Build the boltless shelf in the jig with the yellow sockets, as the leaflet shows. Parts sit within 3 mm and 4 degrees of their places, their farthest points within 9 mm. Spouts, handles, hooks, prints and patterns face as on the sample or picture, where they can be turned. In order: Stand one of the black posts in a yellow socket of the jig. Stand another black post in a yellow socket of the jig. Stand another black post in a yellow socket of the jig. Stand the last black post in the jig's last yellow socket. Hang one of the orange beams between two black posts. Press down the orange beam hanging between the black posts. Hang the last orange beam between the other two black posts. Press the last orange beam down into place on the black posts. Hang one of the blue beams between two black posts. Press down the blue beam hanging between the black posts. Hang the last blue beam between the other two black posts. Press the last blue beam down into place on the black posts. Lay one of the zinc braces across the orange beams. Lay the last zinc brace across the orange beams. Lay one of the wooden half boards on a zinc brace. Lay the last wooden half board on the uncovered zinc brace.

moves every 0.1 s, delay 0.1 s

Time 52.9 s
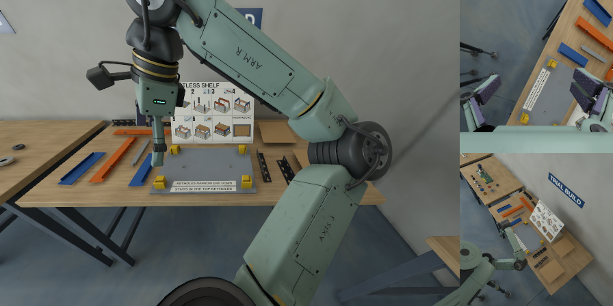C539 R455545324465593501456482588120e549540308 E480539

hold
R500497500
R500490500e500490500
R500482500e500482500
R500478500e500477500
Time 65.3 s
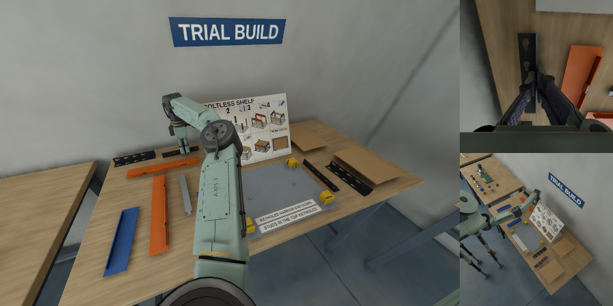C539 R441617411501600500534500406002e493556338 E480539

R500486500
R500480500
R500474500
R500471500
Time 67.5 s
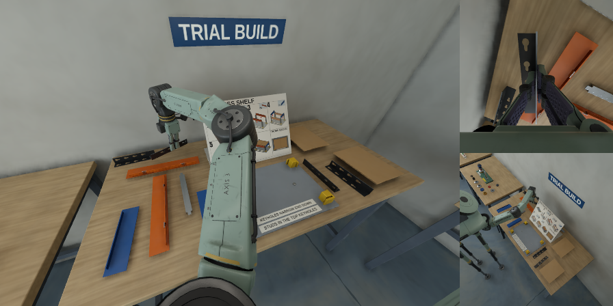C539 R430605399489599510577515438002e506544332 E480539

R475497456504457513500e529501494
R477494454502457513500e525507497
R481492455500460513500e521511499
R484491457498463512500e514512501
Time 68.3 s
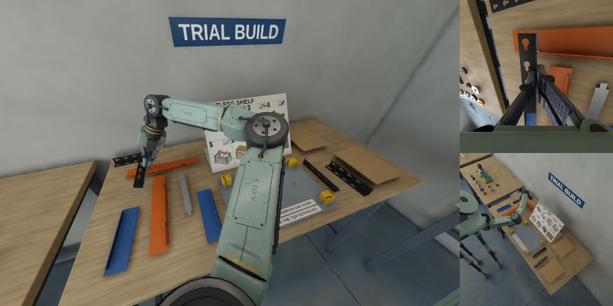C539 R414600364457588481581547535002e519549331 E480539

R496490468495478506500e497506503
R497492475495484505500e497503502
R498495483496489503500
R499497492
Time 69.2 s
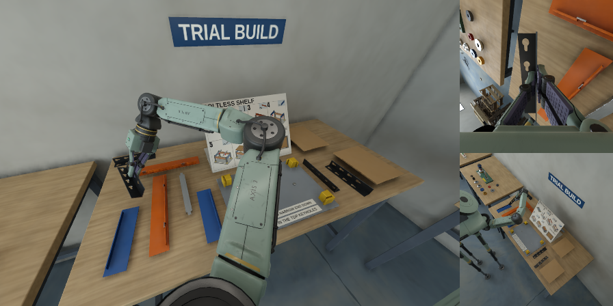C539 R412596351459583462563556554002e518551332 E480539

R512496502
R523491505
R533487507
R543484508
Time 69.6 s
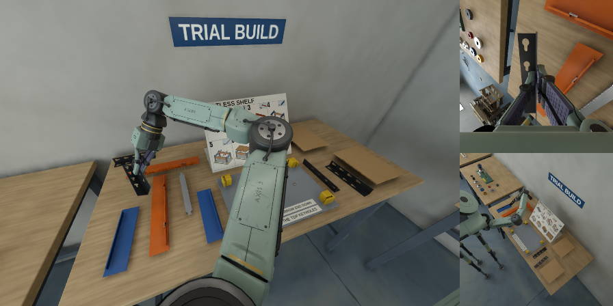C539 R421593352458583462563556554002e524550329 E480539

R549483509
R552481510499499501500
R552481510499497502500
R552482509499495505500
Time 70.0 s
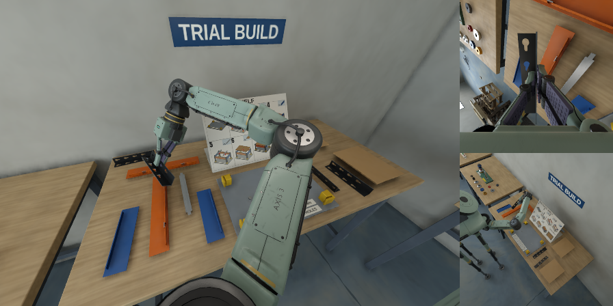C539 R442585356458582462561557555002e536549323 E480539

R552481509498492509500
R551481509498489515500e525518488
R550482509499486520500
R547483507501486524500
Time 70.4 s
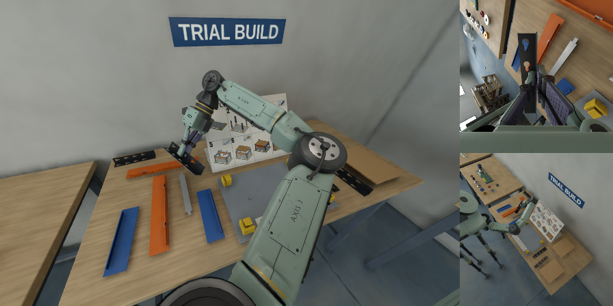C539 R460578359450574455545566560002e545554319 E480539

R542485506503487526500
R537487505505489527500
R533489505507490528500
R529490504509492529500
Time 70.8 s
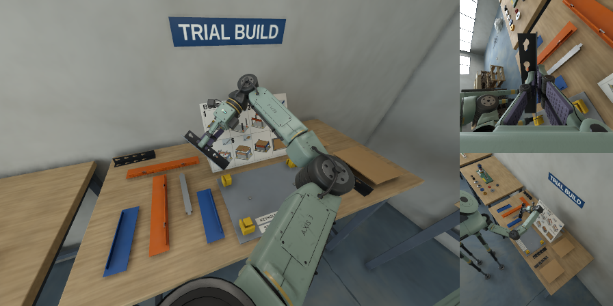C539 R479572361432553449503571571002e554571315 E480539

R525491503510494529500
R522493502512497528500
R519494501514499528500
R517495501515500527500
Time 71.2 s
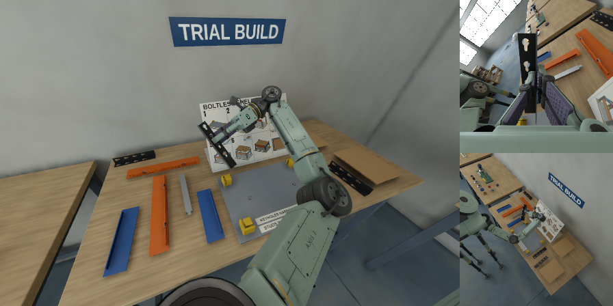C539 R488569362418532453473552581002e557586311 E480539

R515495501516502526500e505535487
R513497501516503524500e504533485
R512499500517505523500
R510505500515505520500
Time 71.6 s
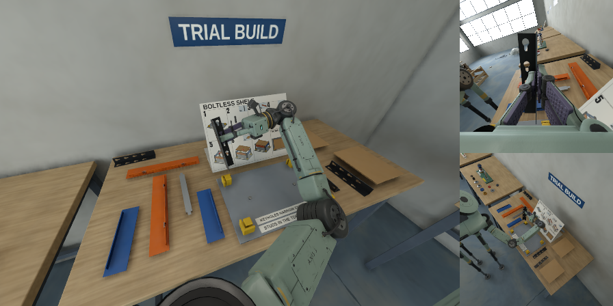C539 R494567363409513461464523590002e559597306 E480539

R507513500512504516500
R504519500508502510500
R502523500505501505500
R501521499
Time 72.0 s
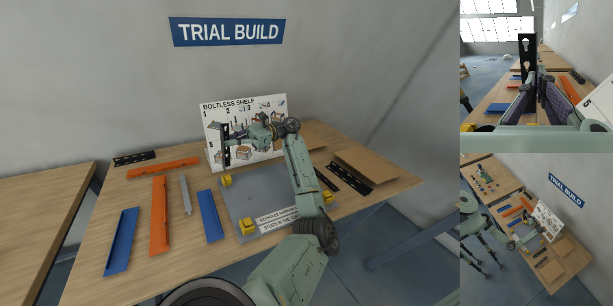C539 R496573363406501467467501594002e557611302 E480539

R500501501500500500500
hold
R500500500
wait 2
Re503496499
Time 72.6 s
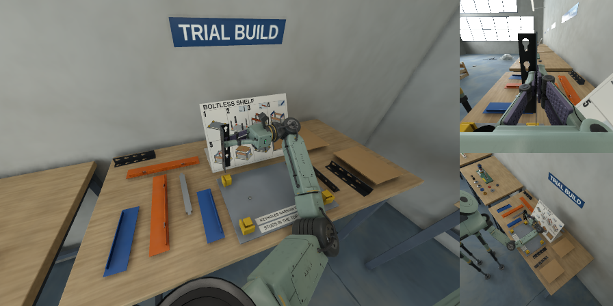C539 R496573363406501467467501594002e557611302 E480539

Re510487495
Re517476491
Re519470490
Re517468491
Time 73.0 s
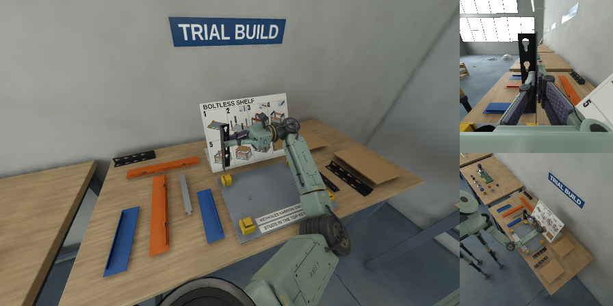C539 R496573363406501466466501594002e563603299 E480539

Re515467492
Re513465493
Re511464493
Re507471495
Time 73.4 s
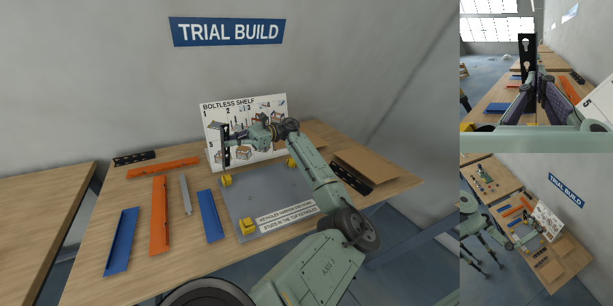C539 R496573363406501467467501594002e568589295 E480539

hold
hold
hold
R500502500
R500506500
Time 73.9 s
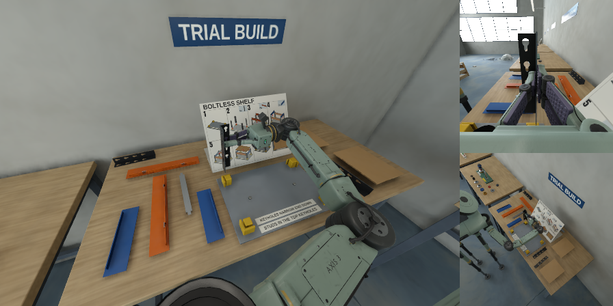C539 R496573363406501467467501594002e569585295 E480539

R500511500
R500513499501500501500
R501512499
R501509500
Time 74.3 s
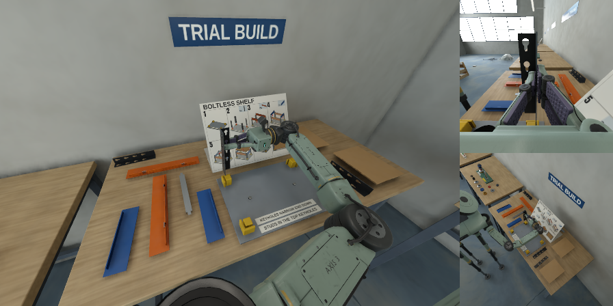C539 R496577362406500467467500594002e569589294 E480539

R500504500
hold
hold
hold
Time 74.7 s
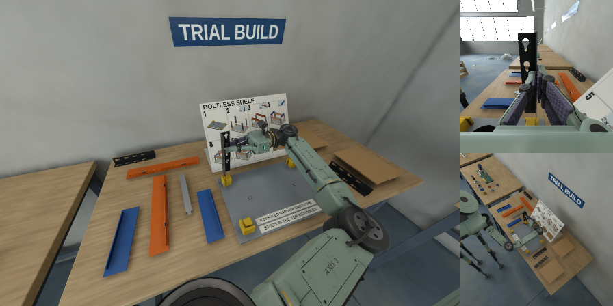C539 R497579362406501467467500594002e569589294 E480539

R499504501
R498509501500501501500e500503500
R498513501
R498512501499501501500
R500509500
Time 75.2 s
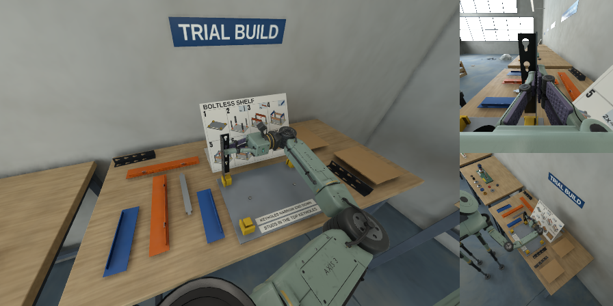C539 R496583363405500468468500595002e569592294 E480539

R502506499
R505503498
R505501497
R505500498
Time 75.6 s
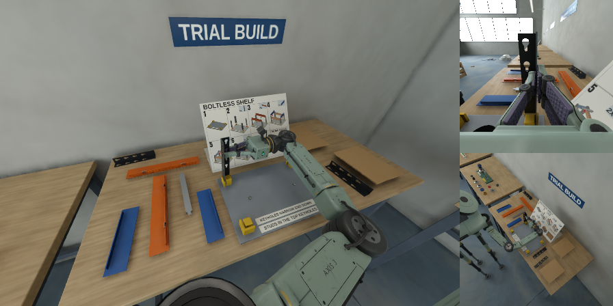C539 R497585362405499468468500595002e569593293 E480539

R503500498
R502503499
R501506499
R499510500
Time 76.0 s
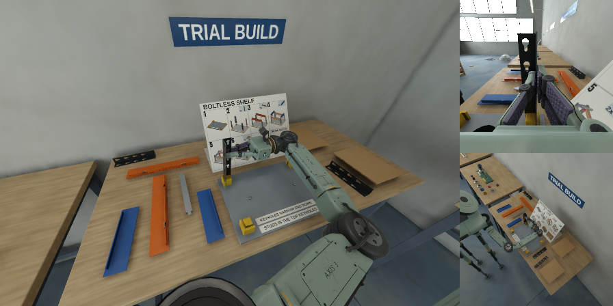C539 R498585362405499468468499595002e569593292 E480539

R497512500
R497514500
R498515500
R499513500e499503501
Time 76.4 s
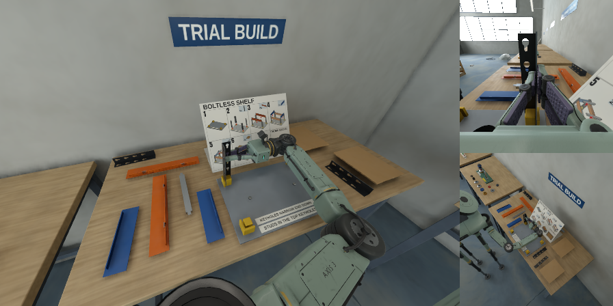C539 R497591362405499468468500595002e569596293 E480539

R499510500
R499508500
hold
hold
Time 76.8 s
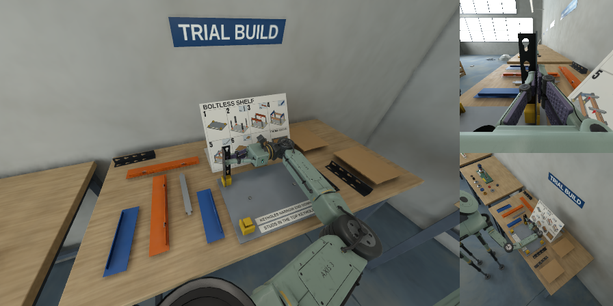C539 R497594362405498468468500595002e568597293 E480539

R499503500500500499520
hold
R499501500
hold
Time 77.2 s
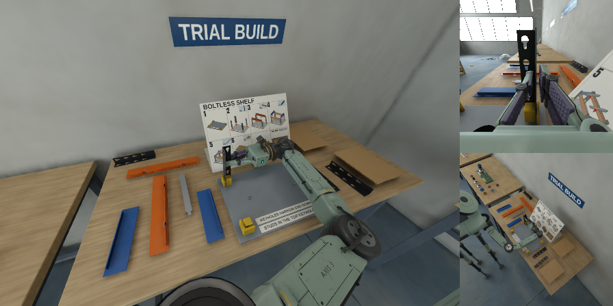C539 R497595362405499468468500595015e568597293 E480539

hold
hold
hold
hold
hold
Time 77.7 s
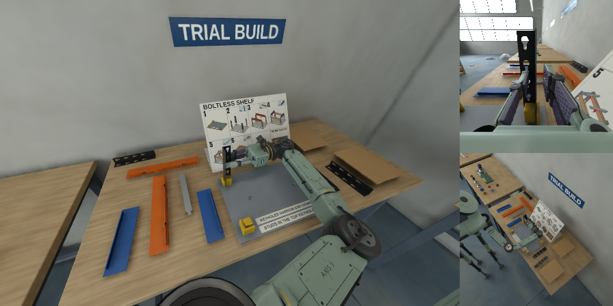C539 R497594362405499468468500595026e568597293 E480539

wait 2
R505499501
R510496503
R517492506
R521488508
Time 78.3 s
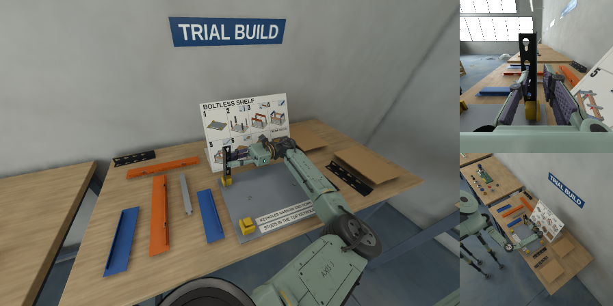C539 R501593364405499468468500595026e568596293 E480539

R522480508
R522472506500501499500e502479504
R525470504499504495500
R531473502498508492500
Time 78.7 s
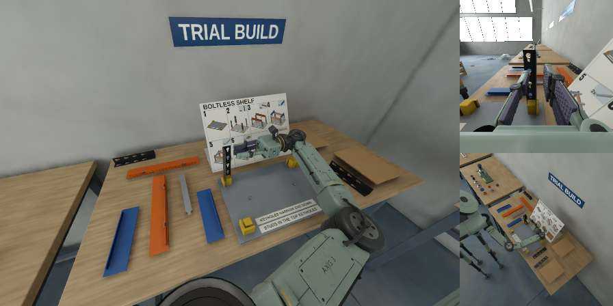C539 R509584366405500469469501595026e568591295 E480539

R540483501497513488500
R548494501497516485500
R554501502496519483500
R557505504495521482500e512469469
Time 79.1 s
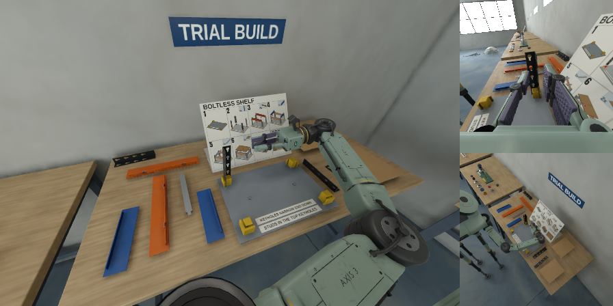C539 R526579366402517487489509599026e574580287 E480539

R557507505495522483500e510469472
R557507507495522484500e506474475
R558508509495524485500e504477476
R558509512495525485500
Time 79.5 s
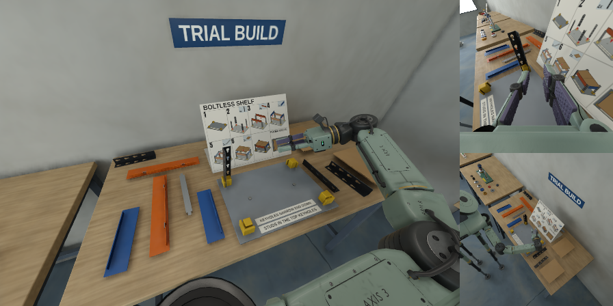C539 R550582369410540515523516596026e577569275 E480539

R556509514496526486500
R555511516496526487500
R552512516497525488500
R546511517497523489500e499486492
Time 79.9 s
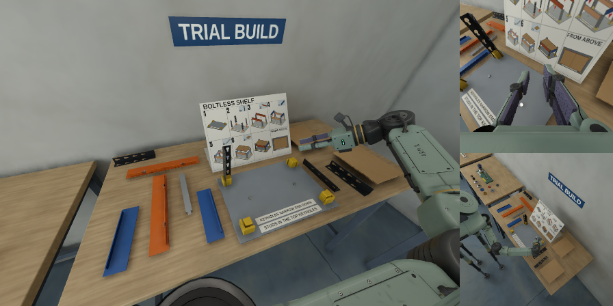C539 R576586375432559544562513577026e578560267 E480539

R534509513498518492500e499487494
R522506509499513495500
R511505505500507497500
hold
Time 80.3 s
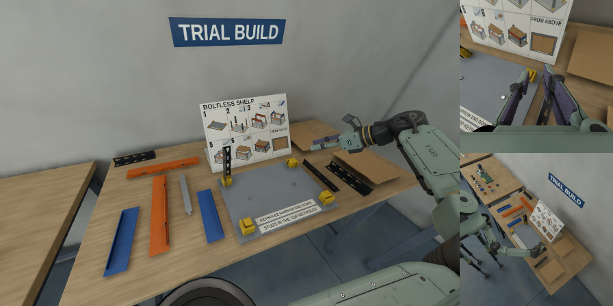C539 R587589378447565555576509564026e578557265 E480539

hold
hold
B499501500
B493505500
B482514500
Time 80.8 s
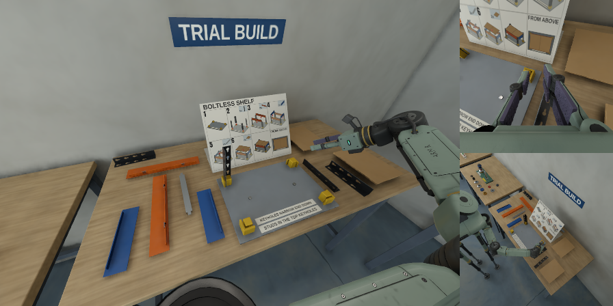C539 R587589379448565555577508563026e578557265 E480539

B468524500
B459532500
B455534500
B457532500
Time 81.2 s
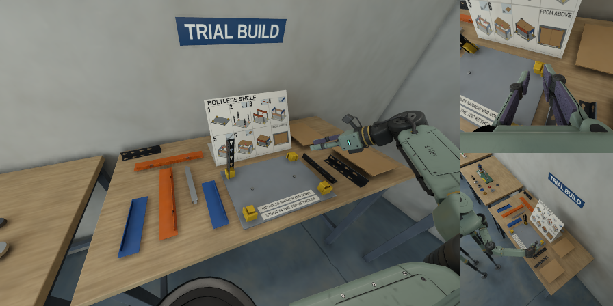C539 R587589379447565555577508564026e577557262 E480539

B464527500
B475519500
B489509500
hold
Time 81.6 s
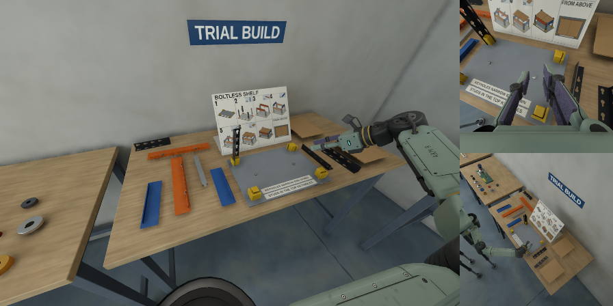C539 R587589379448565555577508563026e578557265 E480539

hold
hold
R500498499
hold
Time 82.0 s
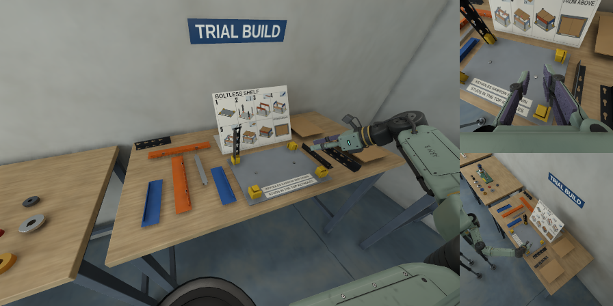C539 R587589379448565555577508563026e578557265 E480539

hold
hold
R505501505500503499500
R511503511499507498500
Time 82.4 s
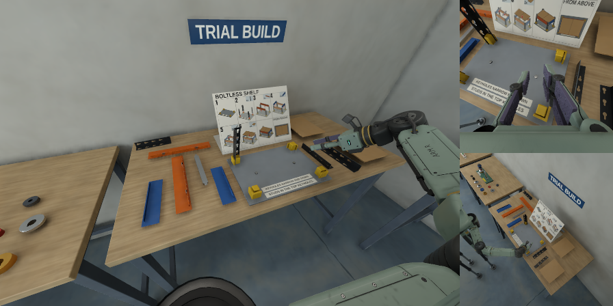C539 R588589379449565556578508562026e578557265 E480539

R521506518499511496500
R531510521499515494500
R539515520499517494500
R540519516499516494500
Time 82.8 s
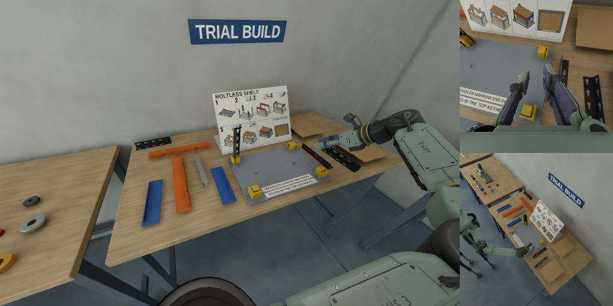C539 R597592386462569562587504549026e577556269 E480539

R530523511500512496500
R519524508500508497500
R510521505
R503514504
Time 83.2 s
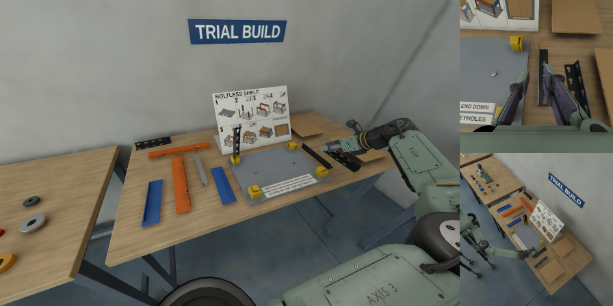C539 R608601390475571566593500536026e577559272 E480539

R500508502500501500500
R500503501
hold
hold
R500505500
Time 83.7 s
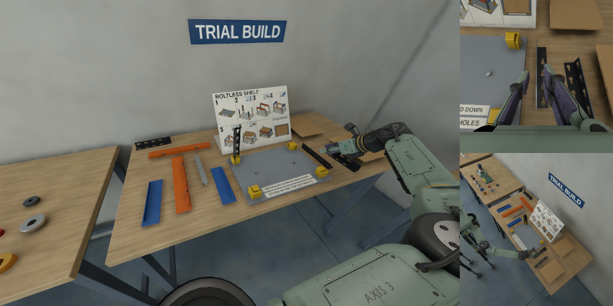C539 R608604391475571566594500535026e577561273 E480539

R500510501
R501517503500499499500
R500520504
R499520505
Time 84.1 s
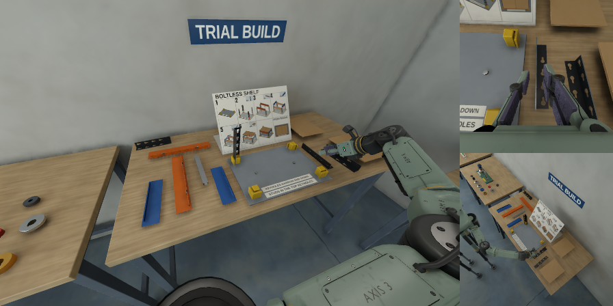C539 R609608392475571566594499535026e577563274 E480539

R498516505
R499511503
R500507502
hold
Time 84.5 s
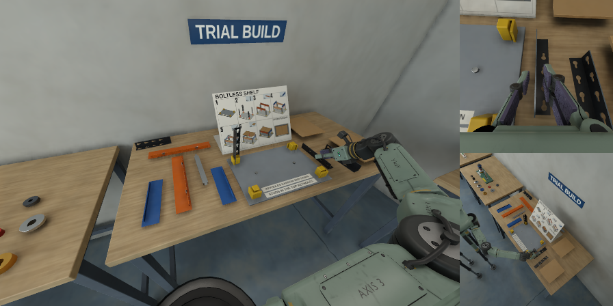C539 R608615393475571566593499536026e577567275 E480539

R500501500
hold
hold
R500500500500500500474
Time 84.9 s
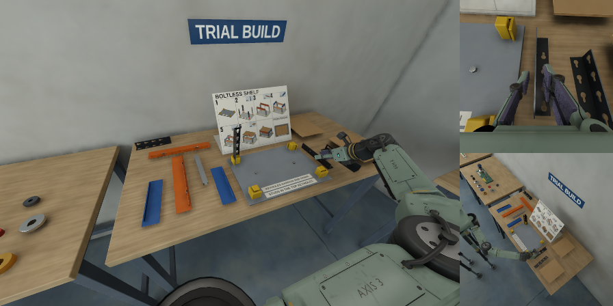C539 R608615394475571566593499536026e577567275 E480539

hold
hold
hold
hold
